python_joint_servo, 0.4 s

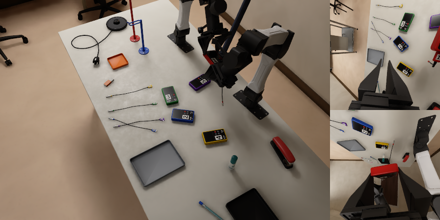R joints 75 7 69 58 97 -13, 200 98 284, 31 65 -69, -95 19 -24, 64. L joints -7 -12 80 82 67 75, 338 226 319, 50 -33 -80, -81 14 -57, 18. Camera 931 794 1178, -33 -49 -80, -82 58 -1
right.servo_j([1.306, 0.127, 1.206, 1.009, 1.697, -0.219])
right.gripper.move(0.064)
left.servo_j([-0.114, -0.206, 1.391, 1.435, 1.176, 1.317])
left.gripper.move(0.018)

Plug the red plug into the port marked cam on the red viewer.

right.servo_j([1.274, 0.433, 0.932, 0.981, 1.322, -0.344])
right.gripper.move(0.054)
left.servo_j([-0.382, -0.292, 1.465, 1.456, 1.156, 1.285])
